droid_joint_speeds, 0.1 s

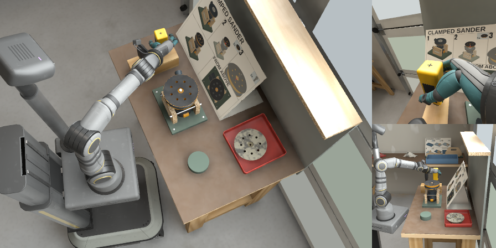R joints -11 -5 38 112 30 14 33, 347 417 177, -12 76 -64, 99 16 0, 64, tips 13 1 104, 18 77 106, 3 78 105. Torso joints 407. Base. Camera 290 -395 1586, 6 32 -95, 99 -16 1

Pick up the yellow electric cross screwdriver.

[0.00, 0.00, 0.00, 0.00, 0.00, 0.00, 0.00, 0.27, 0.000, 0.050, 0.000, 0.000, -0.012, 0.000, 0.000, -0.032, 0.000, 0.000, 0.000, 0.000, 0.00]
